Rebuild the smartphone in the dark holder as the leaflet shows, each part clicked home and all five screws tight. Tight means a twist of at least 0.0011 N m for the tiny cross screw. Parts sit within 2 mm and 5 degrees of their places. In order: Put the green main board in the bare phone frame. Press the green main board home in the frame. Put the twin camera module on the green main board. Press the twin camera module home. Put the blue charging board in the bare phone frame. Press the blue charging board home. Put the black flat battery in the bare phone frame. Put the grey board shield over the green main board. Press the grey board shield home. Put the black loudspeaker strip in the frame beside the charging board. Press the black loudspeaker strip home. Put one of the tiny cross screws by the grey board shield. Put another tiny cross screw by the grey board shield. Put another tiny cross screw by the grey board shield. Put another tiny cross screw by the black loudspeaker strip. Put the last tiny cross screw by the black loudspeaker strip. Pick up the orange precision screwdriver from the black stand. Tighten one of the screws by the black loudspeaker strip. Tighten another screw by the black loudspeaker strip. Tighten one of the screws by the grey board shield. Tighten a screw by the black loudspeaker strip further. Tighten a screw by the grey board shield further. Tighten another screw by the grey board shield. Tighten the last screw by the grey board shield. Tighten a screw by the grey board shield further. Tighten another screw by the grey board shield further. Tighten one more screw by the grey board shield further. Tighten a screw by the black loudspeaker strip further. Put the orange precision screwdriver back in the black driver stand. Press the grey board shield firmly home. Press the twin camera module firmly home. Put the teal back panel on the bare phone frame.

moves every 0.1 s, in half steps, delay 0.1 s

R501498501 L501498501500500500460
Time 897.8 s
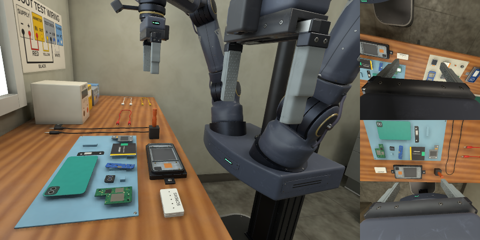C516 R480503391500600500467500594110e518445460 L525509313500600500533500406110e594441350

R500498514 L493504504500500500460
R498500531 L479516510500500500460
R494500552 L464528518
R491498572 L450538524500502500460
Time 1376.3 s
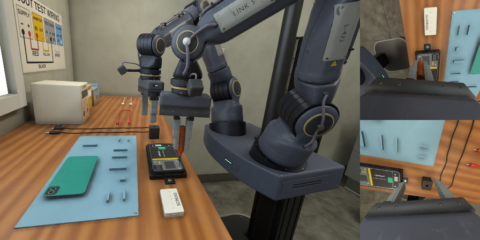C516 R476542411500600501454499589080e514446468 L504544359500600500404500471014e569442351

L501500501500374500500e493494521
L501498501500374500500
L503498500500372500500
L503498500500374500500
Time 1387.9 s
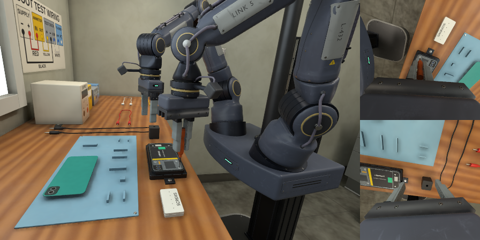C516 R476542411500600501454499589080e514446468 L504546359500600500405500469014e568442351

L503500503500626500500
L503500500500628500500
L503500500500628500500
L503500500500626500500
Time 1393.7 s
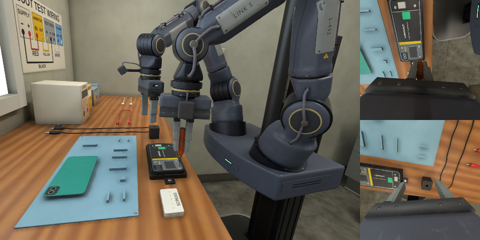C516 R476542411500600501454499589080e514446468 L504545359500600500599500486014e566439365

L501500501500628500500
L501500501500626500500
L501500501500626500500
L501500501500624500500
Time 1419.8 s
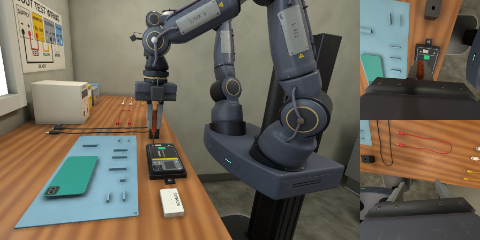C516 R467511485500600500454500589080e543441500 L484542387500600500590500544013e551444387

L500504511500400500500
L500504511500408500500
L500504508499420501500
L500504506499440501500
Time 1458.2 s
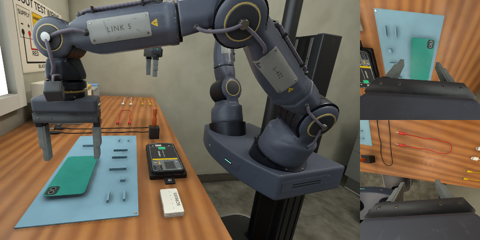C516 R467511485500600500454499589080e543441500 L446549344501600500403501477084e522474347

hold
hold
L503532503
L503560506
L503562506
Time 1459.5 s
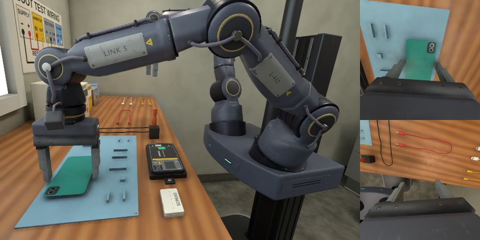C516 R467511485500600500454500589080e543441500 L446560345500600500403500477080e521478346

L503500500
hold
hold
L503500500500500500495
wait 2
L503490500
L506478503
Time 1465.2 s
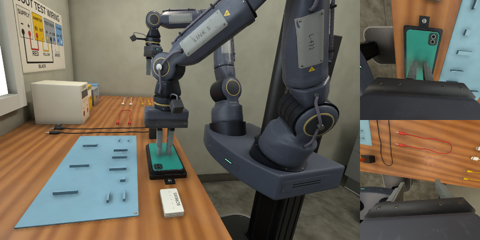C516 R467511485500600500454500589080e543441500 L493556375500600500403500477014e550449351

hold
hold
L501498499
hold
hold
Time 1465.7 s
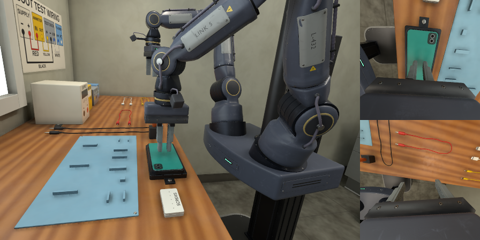C516 R467511485500600500454500589080e543441500 L493554375500600500403500477014e551448351

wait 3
L504480499
L506460500500500500540
L514440503500500500540
L524428507500500500540
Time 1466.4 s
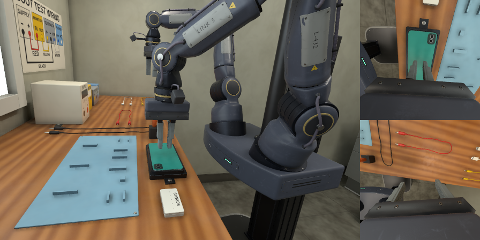C516 R467511485500600500454500589080e543441500 L494549375500600500403500477014e556446351

L538416509500500500540
L551410510500500500540
L557418513500500500540
L557432513500500500540
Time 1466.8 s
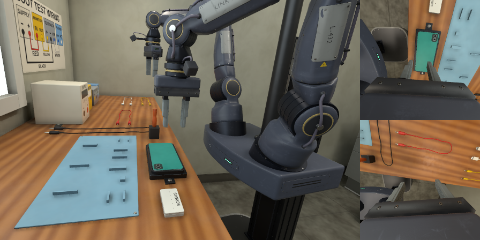C516 R467511485500600500454500589080e543441500 L502532377499600500403499477051e571442351

L545452510500500500540
L534468508500500497540
L518484504500500497527
hold
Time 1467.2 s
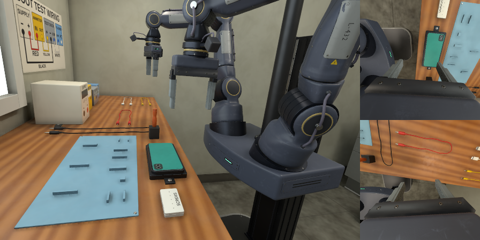C516 R467511485500600500454500589080e543441500 L510523379500600500403500477104e579441351

hold
hold
hold
hold
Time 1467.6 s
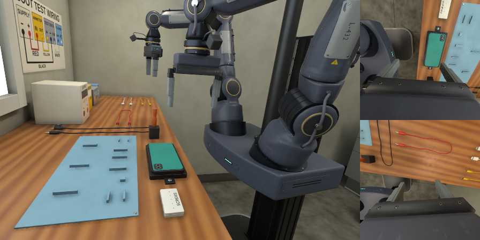C516 R467511485500600500454500589080e543441500 L510523379500600500403500477110e579441351

hold
hold
hold
hold
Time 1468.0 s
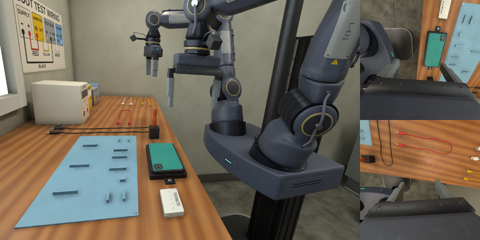C516 R467511485500600500454500589080e543441500 L510523379500600500403500477110e579441351

done
